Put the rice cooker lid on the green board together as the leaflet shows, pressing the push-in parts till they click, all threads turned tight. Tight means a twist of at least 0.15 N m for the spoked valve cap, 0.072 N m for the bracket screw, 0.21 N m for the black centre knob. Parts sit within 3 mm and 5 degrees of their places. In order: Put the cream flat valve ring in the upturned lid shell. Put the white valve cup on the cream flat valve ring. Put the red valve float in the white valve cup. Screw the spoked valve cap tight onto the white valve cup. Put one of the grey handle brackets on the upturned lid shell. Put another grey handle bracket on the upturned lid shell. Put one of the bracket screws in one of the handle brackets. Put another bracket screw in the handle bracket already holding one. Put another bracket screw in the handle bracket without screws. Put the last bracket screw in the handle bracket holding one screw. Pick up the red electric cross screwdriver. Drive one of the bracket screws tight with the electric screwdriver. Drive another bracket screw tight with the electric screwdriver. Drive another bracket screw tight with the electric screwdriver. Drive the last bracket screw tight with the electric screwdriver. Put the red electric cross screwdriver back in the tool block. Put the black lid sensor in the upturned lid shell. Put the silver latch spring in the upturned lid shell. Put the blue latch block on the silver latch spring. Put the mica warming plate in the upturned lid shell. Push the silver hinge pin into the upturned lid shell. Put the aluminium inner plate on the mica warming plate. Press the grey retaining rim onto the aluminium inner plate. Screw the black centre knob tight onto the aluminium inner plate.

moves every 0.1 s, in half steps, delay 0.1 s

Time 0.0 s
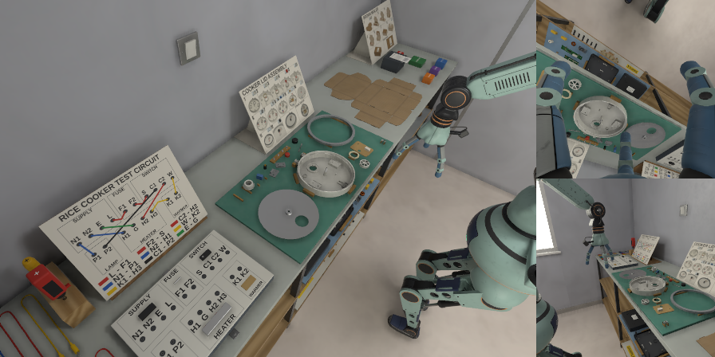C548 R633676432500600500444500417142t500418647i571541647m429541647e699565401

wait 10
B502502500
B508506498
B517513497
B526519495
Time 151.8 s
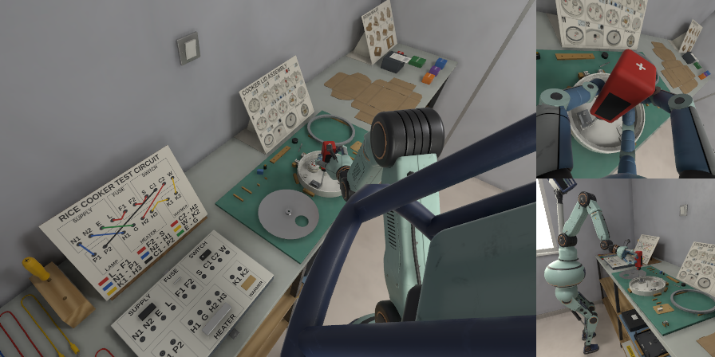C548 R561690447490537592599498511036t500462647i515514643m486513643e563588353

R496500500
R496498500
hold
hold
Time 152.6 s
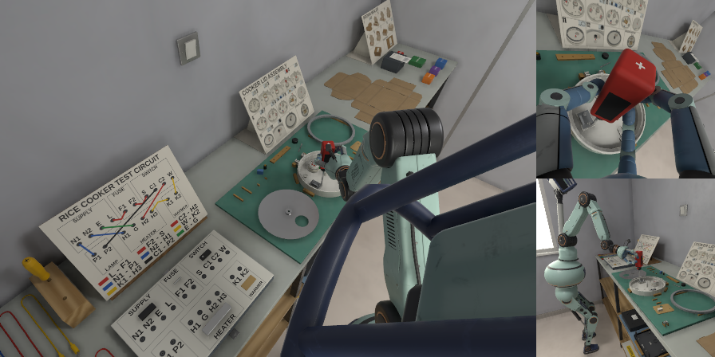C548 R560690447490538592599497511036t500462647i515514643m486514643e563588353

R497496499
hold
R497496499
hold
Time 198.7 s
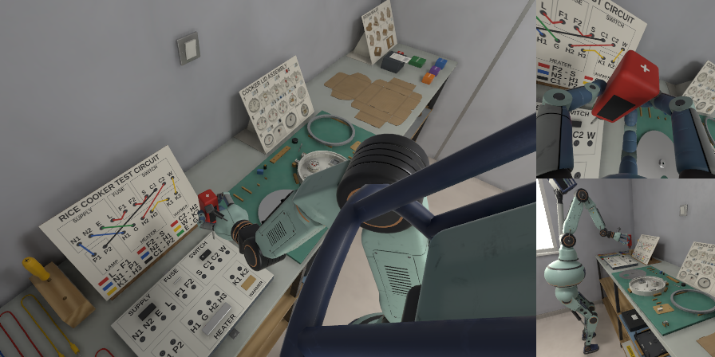C548 R461674370442538572578500563036t500464647i511517642m486517642e536574310

R420498433501490502500
R420500433499492503500
R421498435498492501500
R419498431500492500500t500516496i498493498m503491498
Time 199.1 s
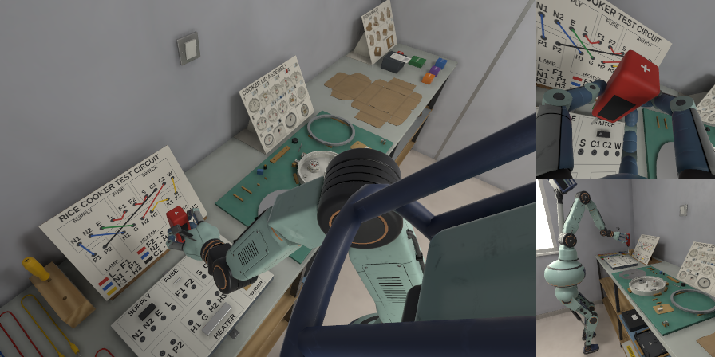C548 R441674354437538568573500568037t500465647i511518642m486517642e528577306

R421498430500492500500
R421498435500492500500
R421498435498492501500
R420498433498490501500t500515495i500493499m502492498
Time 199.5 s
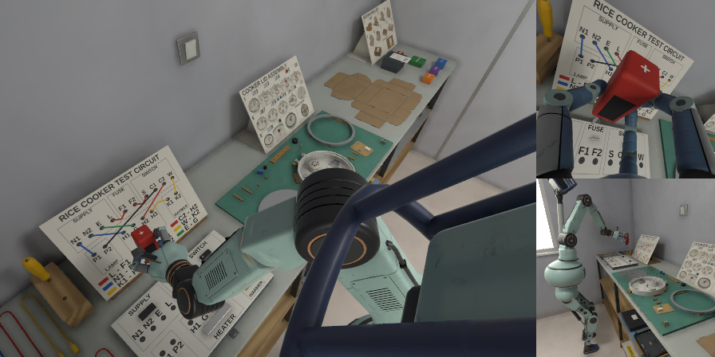C548 R425674340434538565570499571036t500465647i511518641m486517642e519582300

R423498434501490502500t500513496i501494500m501493499
R420498433501492502500t500512496i502494500
R418498437501492502500t500512497m500493499
R415498445501492502500t500511497i502495500
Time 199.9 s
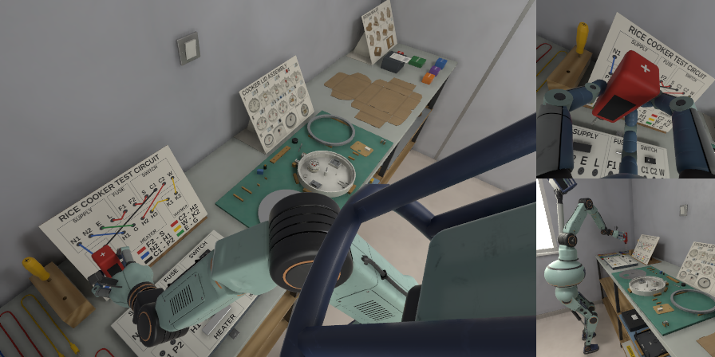C548 R405674324430538561566499576037t500465647i511518642m486517643e511589294

R408500462500492500500
R403500478498490501500
R401500504499492503500
R403500526501494502500
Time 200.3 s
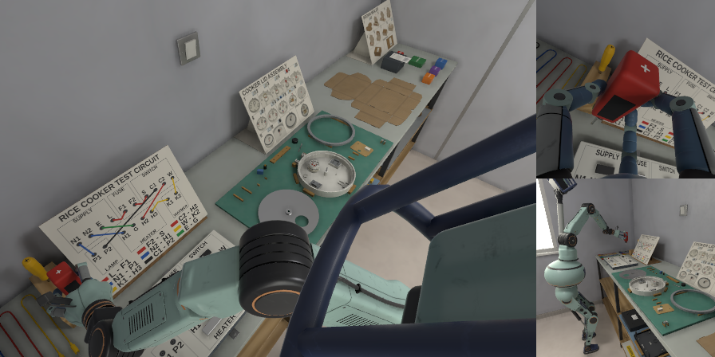C548 R384675319427538557562500579037t500464647i511518642m486517643e500601292

R413500536501494502500
R425500539501494502500
R449504528
R474508516
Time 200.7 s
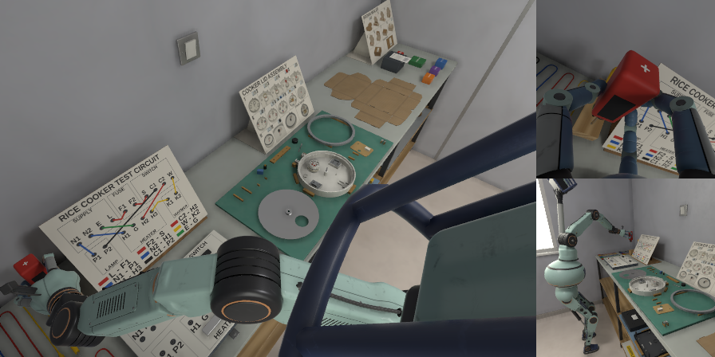C548 R367676325426538555559499581037t500464647i511518642m486517643e492613295

R490504507t500512497m502493499
hold
hold
hold
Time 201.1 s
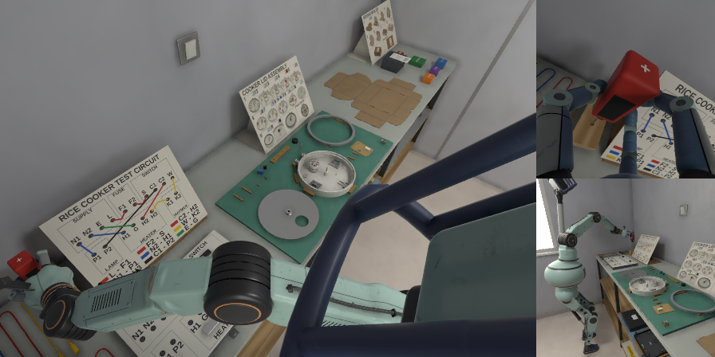C548 R366677326425538555559500581037t500464647i511518642m486517643e491615295

hold
R499502503498498501500t500511497m501494499
R497508506
R496512509499500498500
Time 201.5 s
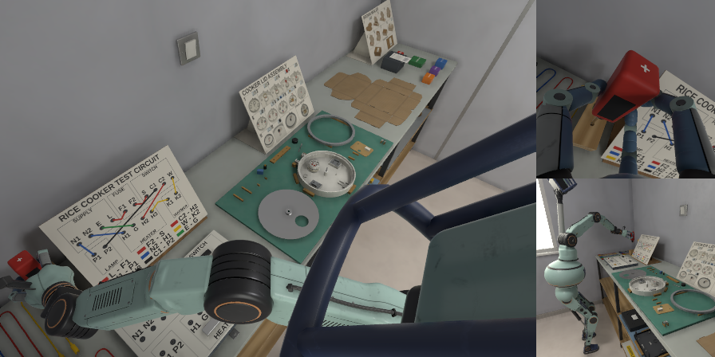C548 R366678327425538554558500581037t500464647i511518642m486517643e491615296

R496514509498500496500
R497512506
R499514503
R501512502
